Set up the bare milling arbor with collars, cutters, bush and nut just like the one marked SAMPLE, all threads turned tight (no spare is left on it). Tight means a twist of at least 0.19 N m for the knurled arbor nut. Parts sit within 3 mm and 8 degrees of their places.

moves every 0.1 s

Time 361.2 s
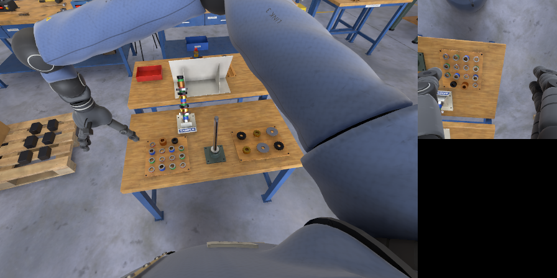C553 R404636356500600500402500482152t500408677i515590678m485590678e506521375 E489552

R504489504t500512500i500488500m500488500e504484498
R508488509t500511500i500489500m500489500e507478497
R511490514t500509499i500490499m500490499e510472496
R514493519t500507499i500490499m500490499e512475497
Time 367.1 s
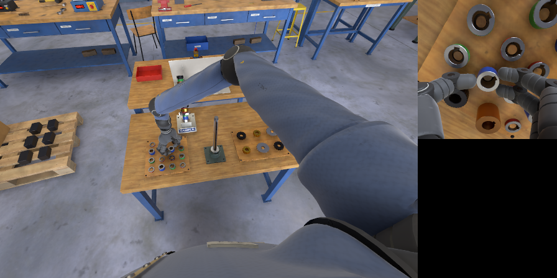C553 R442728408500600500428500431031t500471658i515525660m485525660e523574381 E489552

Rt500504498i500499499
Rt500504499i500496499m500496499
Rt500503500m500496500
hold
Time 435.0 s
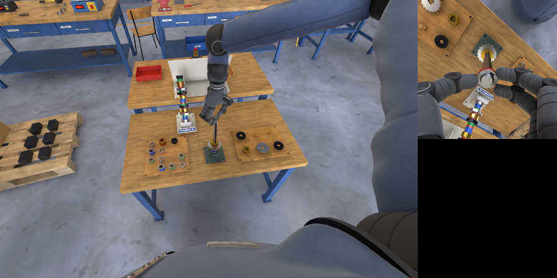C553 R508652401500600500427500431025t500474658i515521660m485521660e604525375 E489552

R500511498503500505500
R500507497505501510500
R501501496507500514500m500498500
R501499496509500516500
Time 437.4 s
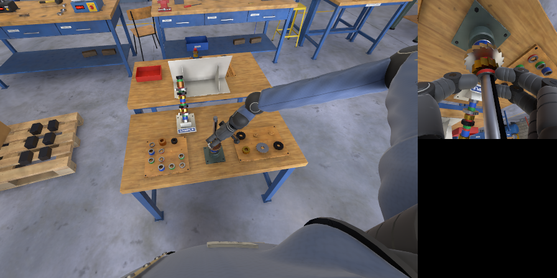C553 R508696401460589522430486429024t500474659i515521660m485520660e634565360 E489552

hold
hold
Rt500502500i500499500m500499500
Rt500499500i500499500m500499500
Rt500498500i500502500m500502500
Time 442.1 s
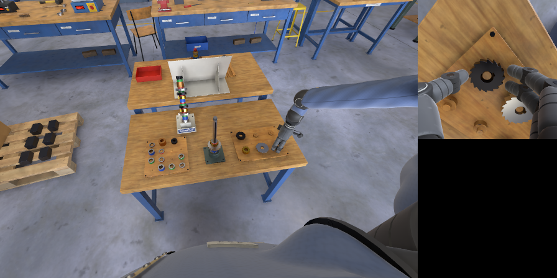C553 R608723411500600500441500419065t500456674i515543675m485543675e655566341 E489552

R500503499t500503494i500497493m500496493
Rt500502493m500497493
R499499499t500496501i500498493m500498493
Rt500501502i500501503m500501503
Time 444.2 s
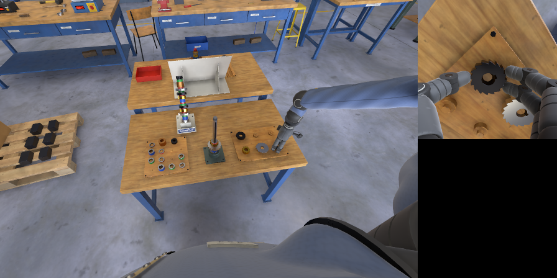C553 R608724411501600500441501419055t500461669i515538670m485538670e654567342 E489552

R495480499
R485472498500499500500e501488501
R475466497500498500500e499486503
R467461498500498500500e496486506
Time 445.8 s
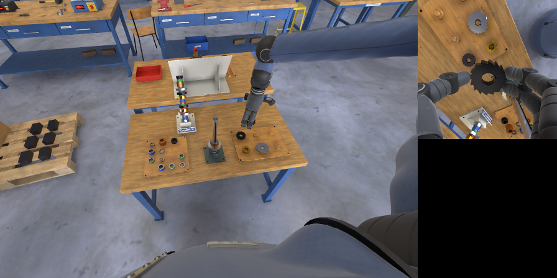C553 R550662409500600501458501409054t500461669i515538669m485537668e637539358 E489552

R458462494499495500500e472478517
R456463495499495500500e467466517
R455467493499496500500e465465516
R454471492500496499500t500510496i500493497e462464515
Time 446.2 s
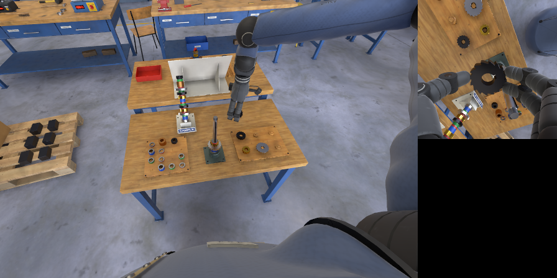C553 R531647407500600500464501407054t500460669i515538669m485537668e623526366 E489552

R451476492500496500500e460472515
R449482492499497500500e459485516
R450486492499497500500e459493516
R458490494e468496512
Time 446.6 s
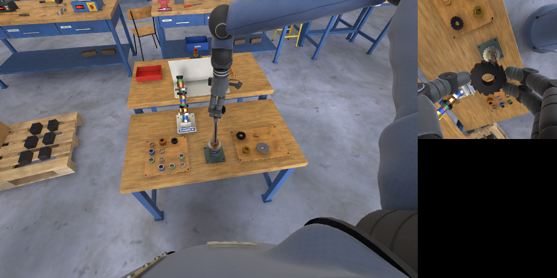C553 R509639404501600500469500405054t500461668i515538668m485537668e604516373 E489552

R469493495500499500500
R483495496
R495496498500499501500
R500498499
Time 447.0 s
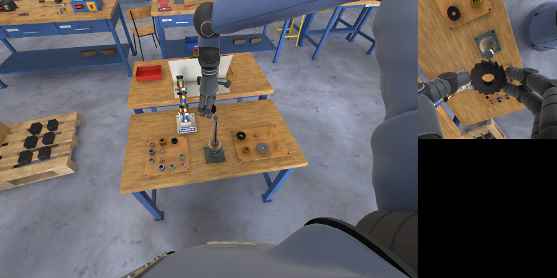C553 R501638403501600500471500404054t500461668i515538668m485537668e598515375 E489552

hold
hold
hold
hold
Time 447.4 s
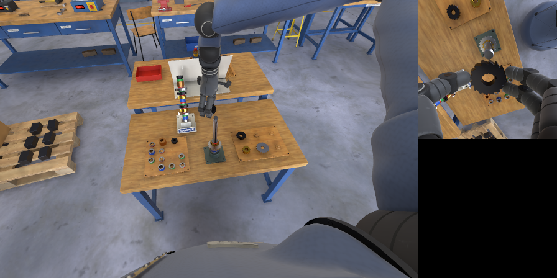C553 R500638403500600500471500404054t500461668i515538668m485537668e598515375 E489552

R499499498
hold
hold
hold
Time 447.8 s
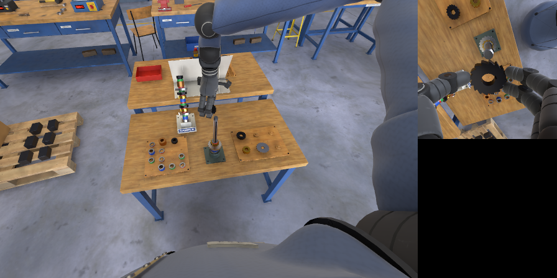C553 R501638403500600500471500404054t500461668i515538668m485537668e598516375 E489552

hold
R506504497500500501500
R513511495
R517514494499500502500
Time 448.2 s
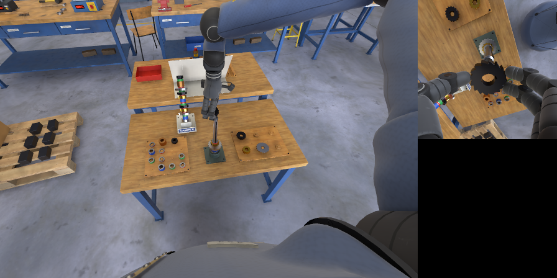C553 R505642402499600500471499404054t500461668i515538668m485537668e601518375 E489552

R515514494499500503500
R509514496
R502513498
R497512498t500508498i500492498m500493497e496508503
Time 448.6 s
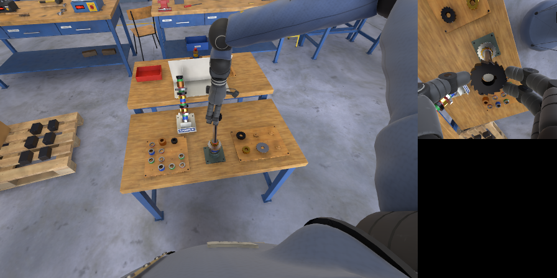C553 R508649401497600499471498404054t500461668i515538668m485537668e606523374 E489552

R498512498e498507502
R499512499500500502500e504510500
R500513499500500504500t500509496i500492497m500493497
R500513499501500509500
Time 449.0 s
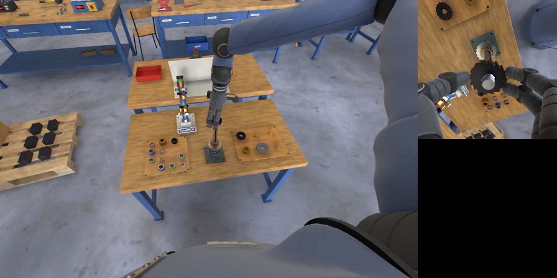C553 R508656401493600498471496404054t500460667i515538667m485536667e608527374 E489552

R500514498502500515500
R501515498502500518500
R501516498502500519500
R500518498502500520500
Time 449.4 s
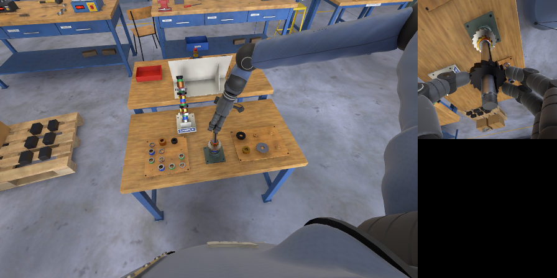C553 R508662401471596501473493404054t500460667i515537666m485535666e627539366 E489552

R500518499502500519500
R500520499502500517500t500510497i500491497m500498499e534530476
R500524499501501513500
R499532498500501504500
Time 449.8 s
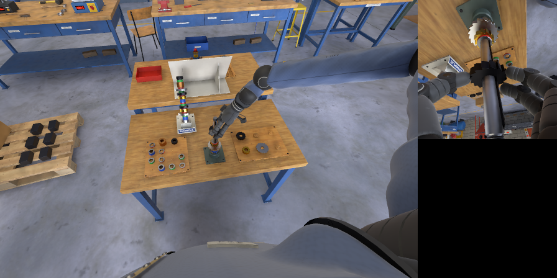C553 R508675402449586503475488404052t500461666i515538666m485534665e640553357 E489552

R498540498500500496500
R497539499
R498533499501500498500e490516506
R500523498e493511504
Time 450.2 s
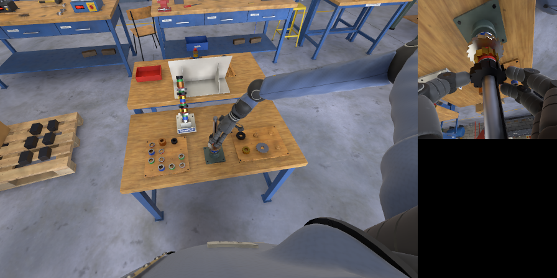C553 R508691401453588502475489404052t500461666i515538666m485533665e635560360 E489552

R500513498
R499505498500501500500
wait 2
R499499499t500507498i500493498m500498499
Rt500502500i500497500m500499500
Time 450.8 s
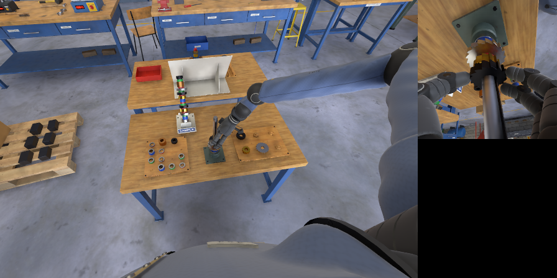C553 R508694401453588503474489404052t500461666i515538666m485533665e634563360 E489552

Rt500499501i500501501m500501501
Rt500498504i500502504m500502504
Rt500497505i500502505m500504506
Rt500497506i500501505m500504507
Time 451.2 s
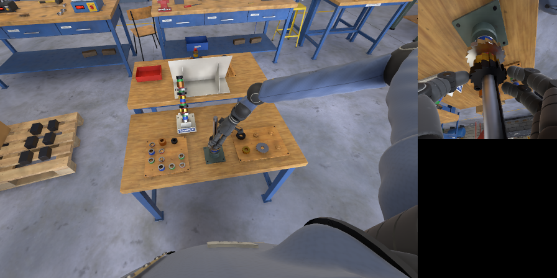C553 R508694401453588503474489404059t500458671i515542670m485537670e634563361 E489552

Rt500497504i500502504
Rt500498501m500503502
Rm500503500
Rm500504500
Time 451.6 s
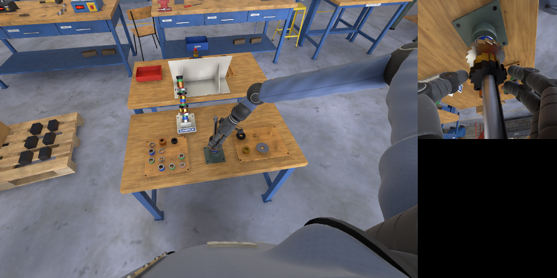C553 R508694401453588503474489404064t500455673i515543674m485541673e634563361 E489552

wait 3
Rm500501500
hold
hold
R510492496t500497504i500503505m500504505
R520486491t500501498i500496494m500496494
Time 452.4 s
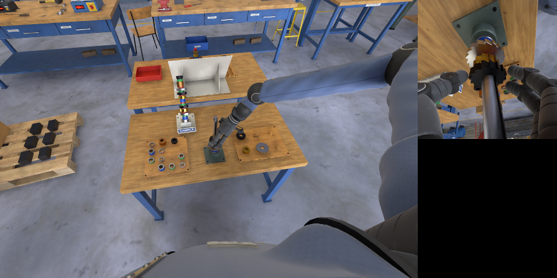C553 R510693401453588503474489404068t500455674i515545675m485545675e636562359 E489552

R526482480t500508491i500488485m500488485
R525482468t500511484m500488485e529491477
R514487458t500509492i500501501m500501501e524494480
R500493452t500506499i500499503m500499503e514500487
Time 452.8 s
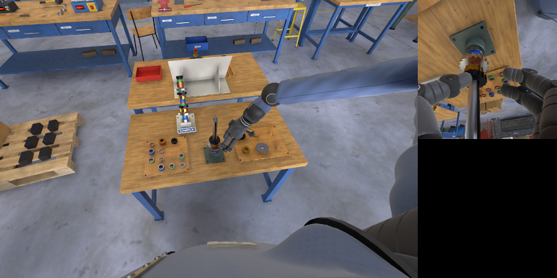C553 R519686388453588503474490404047t500465661i515534663m485534663e647558350 E489552

R484501453499499498500t500496502i500498497m500499497
R471507459499498496500t500497497i500498494m500498494
R460512469499497493500t500500496i500499496m500499496
R454514478500497492500t500508494i500497497m500496497
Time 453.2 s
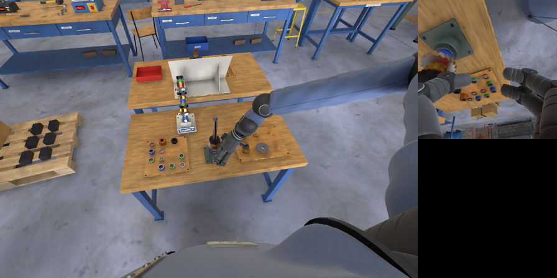C552 R507689371458591502476491404046t500464660i515533661m485533661e639561357 E489552

R452516487500497491500t500501498i500499499m500499499e440521537
R452516493500496490500t500501500i500497499m500497499e441538529
R452515499500496490500t500497501i500501501m500502501e441547522
R453516503500497490500e438540520
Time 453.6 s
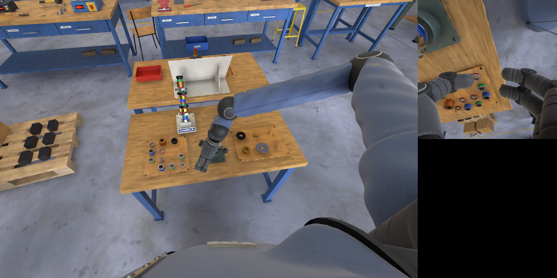C553 R488697368471596499480493402041t500467659i515531659m485531659e613576371 E489552

R454516506501497490500t500499500
R455517508501497490500i500501500
R454518510501497490500
R453519511502496490500
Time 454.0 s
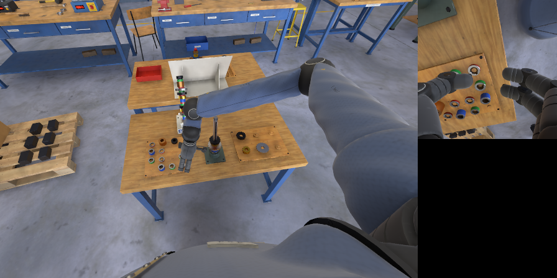C553 R468706372485599498484495401044t500466659i515532660m485532660e581584380 E489552

R455520513502496491500
R457522512502497492500
R464520509502498493500e440508499
R472516506502499495500e454504498
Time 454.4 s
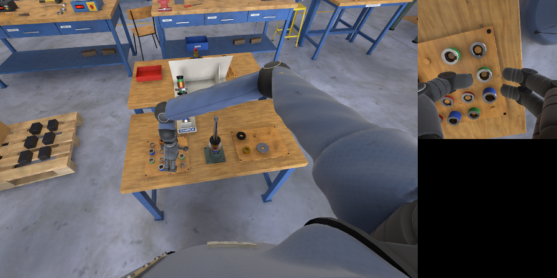C553 R450716377498600498488498401044t500466659i515532660m485533660e551587381 E489552

R483509504e474503498
Re491502499
R500499500
R500499499501499500500
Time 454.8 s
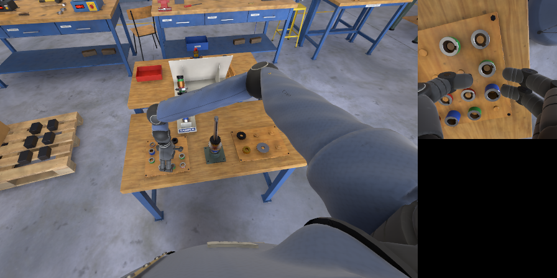C553 R446718378500600500488499401044t500466659i515532660m485533660e545588381 E489552

hold
hold
hold
R500508500
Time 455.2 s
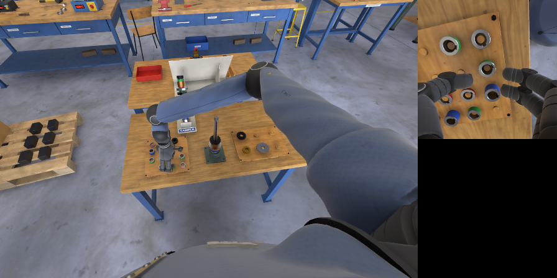C553 R446718378500600500489500401044t500466659i515532660m485533660e544587381 E489552

R501517500
R501520500
R500518500t500502500
R499516498t500503499i500498499m500498499
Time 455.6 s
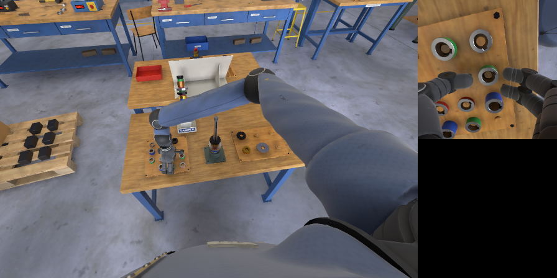C553 R447727379500600500489500401044t500466659i515532660m485533660e543593379 E489552

R499511499501501500500t500502500i500498500m500498500
R499505499t500502500
R500501499t500503499i500498499m500498499
Rt500500501i500499500m500499500
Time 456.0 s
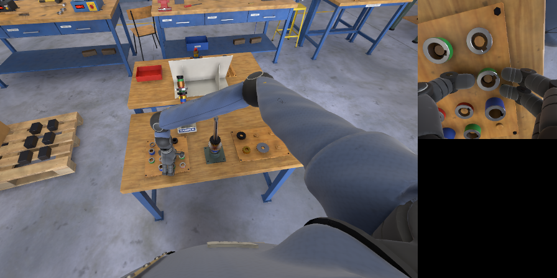C553 R447730379500600500489500401039t500469658i515530660m485531660e543595378 E489552

Rt500503500i500496500m500496500
Rt500510501i500489501m500489501
Rt500511500i500489500m500489500
Rt500502500i500498500m500497500
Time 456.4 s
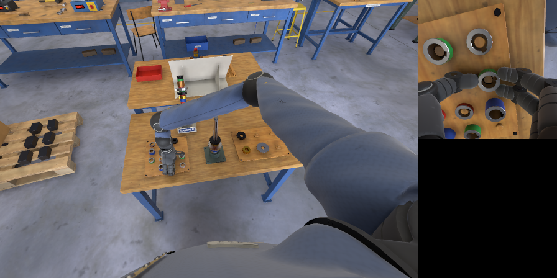C553 R447730379500600500489500401027t500475660i515524661m485524661e543595378 E489552

Rt500497498i500501498m500501498
Rt500499497i500499498m500500498
Rt500502497i500498498m500499498
Ri500499499
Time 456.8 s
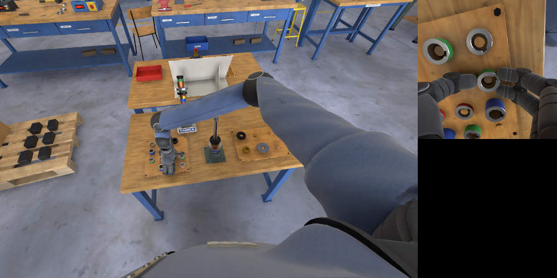C553 R447730379500600500489500401029t500473657i515524659m485525659e543595378 E489552

Rt500504499i500496499m500496499
Rt500504500
hold
R499497499
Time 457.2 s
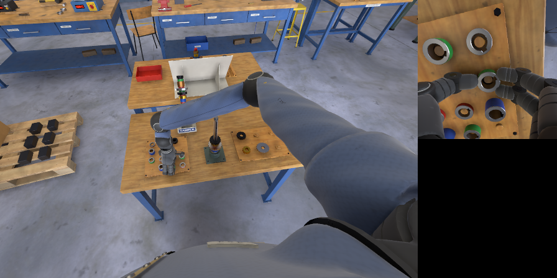C553 R447730379500600500489500401027t500474658i515523659m485524659e543595378 E489552

R500491499t500504499m500496499
R502483500
R507473502i500496499
R513466506
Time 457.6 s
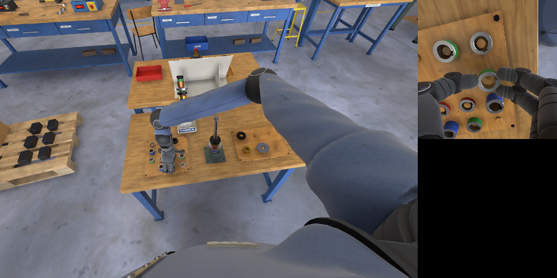C553 R449723379500600501489501401027t500474658i515523660m485524660e546591380 E489552

R519459509
R523456510
R525455511499501500500e528470507
R524455511499503499500e527469506
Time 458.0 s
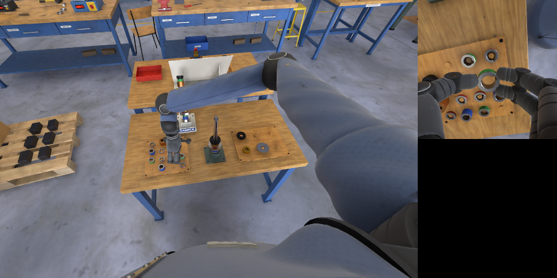C553 R458705384499600501488501401027t500474658i515523660m485524660e558579383 E489552

R523455511500505499500e527473504
R524454511499506499500e527472503
R524454511499507499500
R524454511499508499500
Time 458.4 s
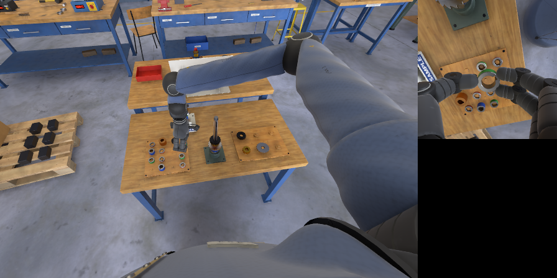C553 R468687389499600501481501402027t500474658i515523660m485524660e571566385 E489552

R524454511499509499500
R524454511500510499500e526470498
R524457509500509499500
R526457510499509499500e524456496
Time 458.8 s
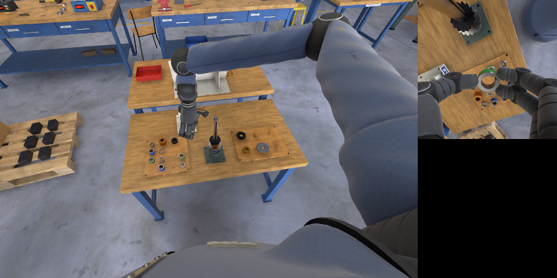C553 R480665394500600501466501406027t500474658i515523660m485524660e583553383 E489552

R529461510499509499500e522443494
R531462511499508500500e523438490
R535465511499508500500e523438486
R536468511499507499500e527453485
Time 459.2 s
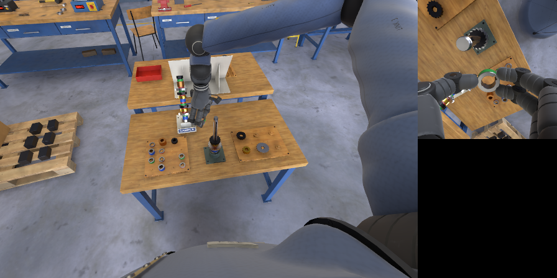C553 R494649399500600501454500411027t500474658i515523660m485524660e593526379 E489552

R532474510500505499500e528476487
R524481508500504500500
R513489504
R504495501
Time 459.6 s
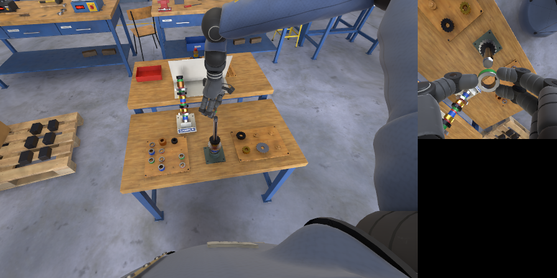C553 R505641403499600501448500414027t500474658i515523660m485524660e603519375 E489552

hold
R498499498500500499500
hold
R503505496499500499500
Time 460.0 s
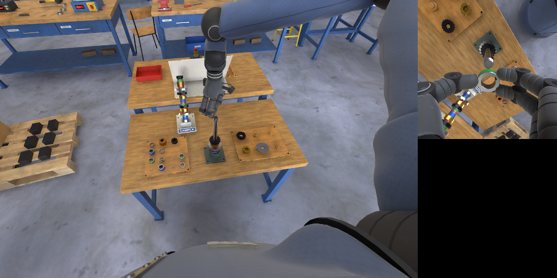C553 R505641403500600500448500414027t500474658i515523660m485524660e603519374 E489552

R507512494499500498500
R506516494
R503515496500500499500
R501514497
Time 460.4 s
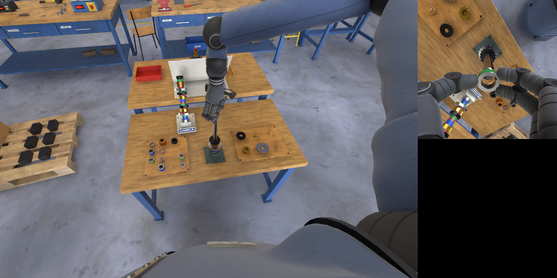C553 R508647401502600499448500414027t500474658i515523660m485524660e603523375 E489552

R499513498
R499512498500500500500
R499512498e501506501
R500511499501500503500
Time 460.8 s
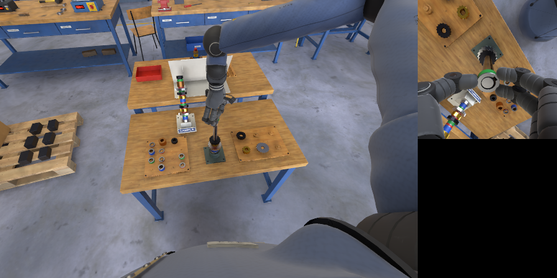C553 R508654401502600499448500414026t500474658i515523660m485524660e602526376 E489552

R499511499501500506500
R499512498502500510500
R500513498504500514500
R500514498504500517500
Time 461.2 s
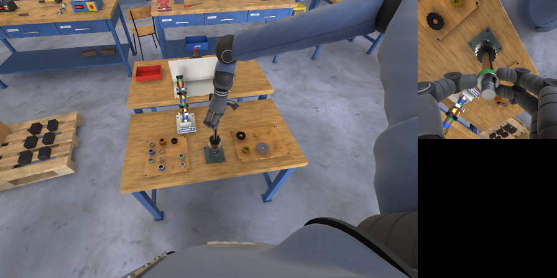C553 R508660401488599502449496414027t500474658i515522660m485523660e614533372 E489552

R500514498504500518500
R499515498504500518500
R499515498504500519500e546532471
R500515498504500519500
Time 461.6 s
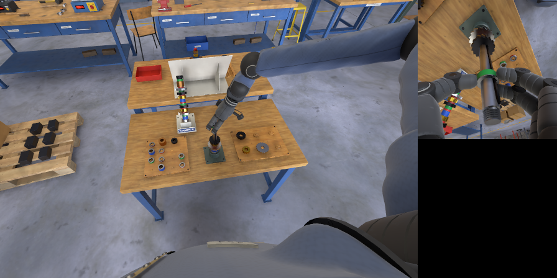C553 R507668401463593507451487414026t500474659i515522660m485523659e633546361 E489552

R500516498505500518500
R500524498503501510500
R499532498500501500500
R497536499499500496500e484515511
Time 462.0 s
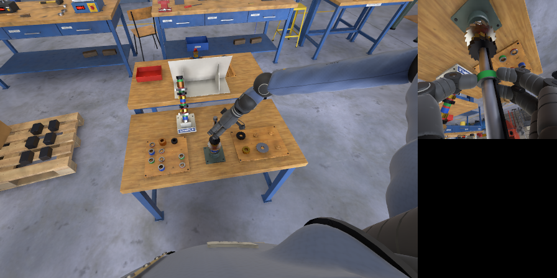C552 R507679401451587511452484414026t500474659i515522660m485522659e640558356 E489552

R497532499500500496500e486510510
R499524498500500497500e490512506
R500515498e496510502
R500508498e498505501
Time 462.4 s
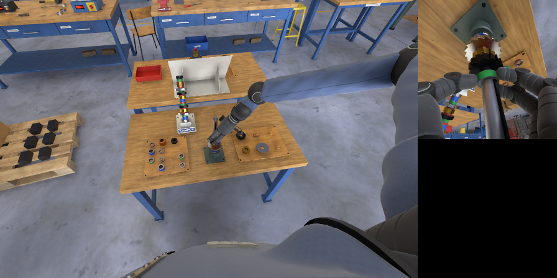C553 R508690401455589510452485414026t500474658i515523660m485522659e636562359 E489552

R499502498
hold
hold
Rt500503499i500498499m500499500
Rt500501500i500499500m500499500
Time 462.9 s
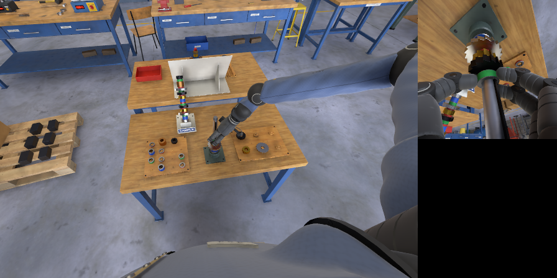C553 R508691401455589510452485414026t500474658i515523660m485522659e636562359 E489552

Rt500499500i500501500m500501500
Rt500497500i500503500m500503500
Rt500496500i500505500m500505500
Rt500495500i500506500m500506500
